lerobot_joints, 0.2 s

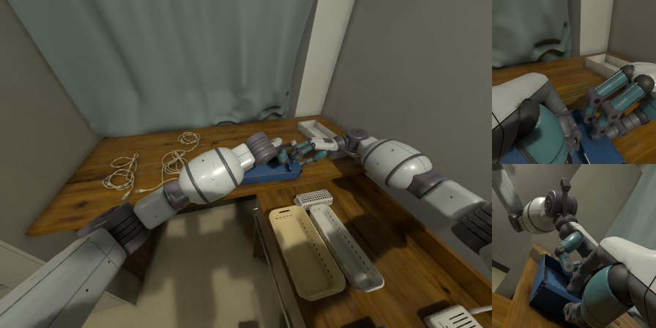R joints 77 55 -47 71 146 -77 -90, 757 -328 148, 7 67 -74, 7 74 67, 15, tips 22 43 152, 30 77 154, 6 78 154. L joints 87 12 -67 96 29 -61 78, 765 -272 152, 4 -55 -84, -99 12 -12, 0, tips 30 -54 100, 26 -59 153, 9 -54 93. Torso joints 410. Base. Head -9 40. Camera 229 -13 610, 76 -11 -64, -15 -99 0
{"right_j1.pos": 77.1, "right_j2.pos": 54.8, "right_j3.pos": -47.4, "right_j4.pos": 70.6, "right_j5.pos": 145.7, "right_j6.pos": -76.8, "right_j7.pos": -90.0, "right_grip.pos": 12, "right_thumb_x.pos": 21.9, "right_thumb_y.pos": 42.9, "right_thumb_z.pos": 152.3, "right_index_x.pos": 29.8, "right_index_y.pos": 77.2, "right_index_z.pos": 153.9, "right_middle_x.pos": 5.8, "right_middle_y.pos": 78.4, "right_middle_z.pos": 153.8, "left_j1.pos": 87.0, "left_j2.pos": 12.2, "left_j3.pos": -66.9, "left_j4.pos": 95.5, "left_j5.pos": 28.9, "left_j6.pos": -61.2, "left_j7.pos": 78.2, "left_grip.pos": 0, "left_thumb_x.pos": 29.6, "left_thumb_y.pos": -54.3, "left_thumb_z.pos": 99.9, "left_index_x.pos": 25.9, "left_index_y.pos": -59.2, "left_index_z.pos": 153.4, "left_middle_x.pos": 8.5, "left_middle_y.pos": -54.4, "left_middle_z.pos": 93.2, "t1.pos": 409.5, "forward.pos": 0.0, "left.pos": 0.0, "turn_left.pos": 0.0, "pan.pos": -8.5, "tilt.pos": 40.0}

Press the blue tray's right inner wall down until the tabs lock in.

{"right_j1.pos": 77.2, "right_j2.pos": 54.6, "right_j3.pos": -47.5, "right_j4.pos": 70.2, "right_j5.pos": 145.7, "right_j6.pos": -77.0, "right_j7.pos": -90.1, "right_grip.pos": 10, "right_thumb_x.pos": 21.9, "right_thumb_y.pos": 44.9, "right_thumb_z.pos": 152.3, "right_index_x.pos": 29.8, "right_index_y.pos": 75.5, "right_index_z.pos": 153.9, "right_middle_x.pos": 5.8, "right_middle_y.pos": 76.9, "right_middle_z.pos": 153.7, "left_j1.pos": 85.7, "left_j2.pos": 11.5, "left_j3.pos": -67.2, "left_j4.pos": 94.1, "left_j5.pos": 27.3, "left_j6.pos": -59.5, "left_j7.pos": 78.3, "left_grip.pos": 0, "left_thumb_x.pos": 29.6, "left_thumb_y.pos": -54.5, "left_thumb_z.pos": 99.8, "left_index_x.pos": 26.0, "left_index_y.pos": -59.1, "left_index_z.pos": 153.6, "left_middle_x.pos": 8.4, "left_middle_y.pos": -54.2, "left_middle_z.pos": 93.5, "t1.pos": 409.5, "forward.pos": 0.0, "left.pos": 0.1, "turn_left.pos": 0.0, "pan.pos": -8.5, "tilt.pos": 40.0}
